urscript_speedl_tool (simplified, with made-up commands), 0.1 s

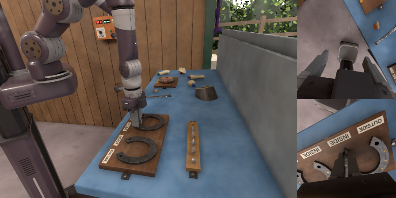R -75 345 553, -1 100 1, 47 0 88, 13. L -146 152 1069, 0 100 0, 52 0 -85, 94. Base. Camera 390, -3 40 91, 100 8 0

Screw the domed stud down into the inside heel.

right: speedl(in_tool([0.008, 0.005, 0.001, -0.01, 0.00, 2.22]), a=5)
right: rq_move(255)
left: speedl(in_tool([0.000, 0.000, 0.000, 0.00, 0.00, 0.00]), a=5)
left: rq_move(0)
set_base([0.000, 0.000, 0.00])
